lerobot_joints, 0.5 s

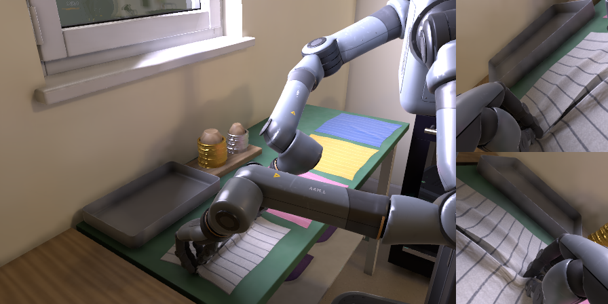R joints 72 -8 -88 64 -145 84 -71, 414 210 797, 0 0 -100, 98 -22 0, 0, tips 18 51 118, 25 63 124, 6 67 125, -14 59 121. L joints -14 35 5 108 48 -58 -19, 470 401 797, 2 -1 -100, -95 32 -2, 0, tips 15 -53 117, 24 -52 125, 6 -59 123, -13 -52 121. Torso joints 690. Base. Camera 182 950 1344, 34 -84 -43, -93 -36 -3
{"right_j1.pos": 71.7, "right_j2.pos": -8.1, "right_j3.pos": -88.3, "right_j4.pos": 64.5, "right_j5.pos": -145.0, "right_j6.pos": 84.4, "right_j7.pos": -71.2, "right_grip.pos": 0, "right_thumb_x.pos": 18.0, "right_thumb_y.pos": 51.1, "right_thumb_z.pos": 117.8, "right_index_x.pos": 25.0, "right_index_y.pos": 63.1, "right_index_z.pos": 124.4, "right_middle_x.pos": 5.6, "right_middle_y.pos": 67.3, "right_middle_z.pos": 124.5, "right_ring_x.pos": -13.7, "right_ring_y.pos": 59.3, "right_ring_z.pos": 121.1, "left_j1.pos": -14.1, "left_j2.pos": 35.1, "left_j3.pos": 4.9, "left_j4.pos": 108.3, "left_j5.pos": 48.0, "left_j6.pos": -57.8, "left_j7.pos": -19.3, "left_grip.pos": 0, "left_thumb_x.pos": 14.6, "left_thumb_y.pos": -52.7, "left_thumb_z.pos": 117.2, "left_index_x.pos": 23.9, "left_index_y.pos": -51.9, "left_index_z.pos": 124.6, "left_middle_x.pos": 5.6, "left_middle_y.pos": -59.4, "left_middle_z.pos": 122.8, "left_ring_x.pos": -13.0, "left_ring_y.pos": -51.8, "left_ring_z.pos": 121.2, "t1.pos": 689.7, "forward.pos": 0.0, "left.pos": 0.0, "turn_left.pos": 0.0}

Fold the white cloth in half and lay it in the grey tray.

{"right_j1.pos": 73.4, "right_j2.pos": -7.4, "right_j3.pos": -87.5, "right_j4.pos": 66.7, "right_j5.pos": -144.1, "right_j6.pos": 86.3, "right_j7.pos": -70.8, "right_grip.pos": 0, "right_thumb_x.pos": 22.0, "right_thumb_y.pos": 71.5, "right_thumb_z.pos": 105.6, "right_index_x.pos": 23.0, "right_index_y.pos": 40.1, "right_index_z.pos": 114.5, "right_middle_x.pos": 5.6, "right_middle_y.pos": 55.9, "right_middle_z.pos": 119.9, "right_ring_x.pos": -13.8, "right_ring_y.pos": 59.8, "right_ring_z.pos": 121.1, "left_j1.pos": -14.5, "left_j2.pos": 35.7, "left_j3.pos": 5.7, "left_j4.pos": 110.3, "left_j5.pos": 47.7, "left_j6.pos": -59.7, "left_j7.pos": -17.4, "left_grip.pos": 0, "left_thumb_x.pos": 21.9, "left_thumb_y.pos": -73.0, "left_thumb_z.pos": 104.8, "left_index_x.pos": 22.0, "left_index_y.pos": -28.4, "left_index_z.pos": 112.4, "left_middle_x.pos": 5.6, "left_middle_y.pos": -51.7, "left_middle_z.pos": 119.6, "left_ring_x.pos": -13.1, "left_ring_y.pos": -52.2, "left_ring_z.pos": 121.1, "t1.pos": 689.6, "forward.pos": -0.1, "left.pos": 0.0, "turn_left.pos": 0.0}
